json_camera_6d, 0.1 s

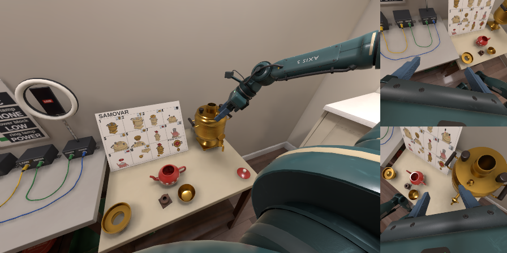R 127 -55 541, -53 54 65, 36 -55 76, 71. L -492 194 166, 11 15 98, 99 9 -13, 110. Base. Camera 570, 0 -81 -58
{"right": {"position": [0.127, -0.055, 0.541], "rotation": [-0.764, -0.638, -0.093, 0.363, -0.545, 0.756], "gripper": 0.071}, "left": {"position": [-0.492, 0.194, 0.166], "rotation": [0.110, -0.984, 0.138, 0.988, 0.092, -0.126], "gripper": 0.110}, "base": [0.000, 0.000, 0.000]}

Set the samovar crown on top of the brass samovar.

{"right": {"position": [0.106, -0.031, 0.494], "rotation": [-0.791, -0.591, -0.160, 0.265, -0.566, 0.781], "gripper": 0.106}, "left": {"position": [-0.492, 0.194, 0.165], "rotation": [0.110, -0.984, 0.138, 0.988, 0.093, -0.126], "gripper": 0.110}, "base": [0.000, 0.000, 0.000]}
